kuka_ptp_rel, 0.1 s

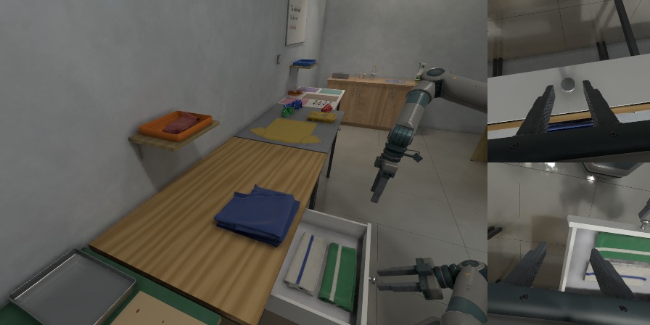R joints 103 49 -125 126 -105 59 -101, 503 -242 866, 12 7 -99, -1 100 7, 78. L joints 39 17 -112 115 -24 -104 106, 438 21 687, 84 0 -55, 0 100 1, 51. Torso joints 708. Base. Camera 627 753 1479, 38 -79 -48, -90 -43 -1

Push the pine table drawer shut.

R: PTP_REL {A1 0.05, A2 0.26, A3 0.00, A4 0.25, A5 -0.31, A6 -0.08, A7 0.10}
L: PTP_REL {A1 0.06, A2 -0.13, A3 -0.09, A4 -0.84, A5 -0.25, A6 0.44, A7 0.26}
